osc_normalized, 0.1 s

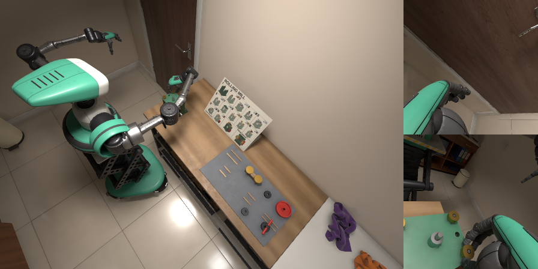R 515 3 152, -5 6 -100, -64 76 8, 16, tips 13 32 123, 25 63 126, 6 63 126, -10 41 57, -21 40 52. L 382 486 258, 18 11 -98, -85 -48 -21, 96, tips 15 12 123, 21 -106 124, 4 -106 125, -13 -107 122, -28 -104 102. Base. Camera 41 -734 1187, 35 31 -88, 76 -64 7

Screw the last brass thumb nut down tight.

[-0.008, 0.007, 0.002, 0.001, 0.001, -0.071, 1.00, 0.000, 0.000, 0.000, 0.000, 0.000, 0.000, -0.001, -0.007, -0.003, 0.000, 0.006, -0.003, 0.000, 0.000, 0.000, 0.000, 0.000, 0.000, 0.000, 0.000, 0.000, -1.00, 0.000, 0.000, 0.000, 0.000, 0.000, 0.000, 0.000, 0.000, 0.000, 0.000, 0.000, 0.000, 0.000, 0.000, 0.000, 0.000, 0.000, 0.000]
